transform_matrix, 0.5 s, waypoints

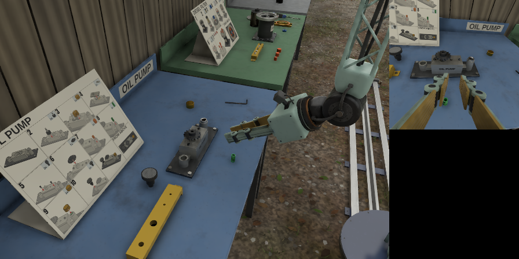R 735 270 103, 79 -17 -59, -21 -98 0, 30. Camera 581 1038 700, 28 -75 -60, -94 -35 -1
matrix: 0.577 -0.207 0.790 0.735 -0.124 -0.978 -0.166 0.270 0.807 -0.003 -0.590 0.103; gripper: 0.030

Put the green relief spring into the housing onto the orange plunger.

matrix: 0.566 -0.176 0.806 0.710 -0.101 -0.984 -0.144 0.290 0.818 0.000 -0.575 0.081
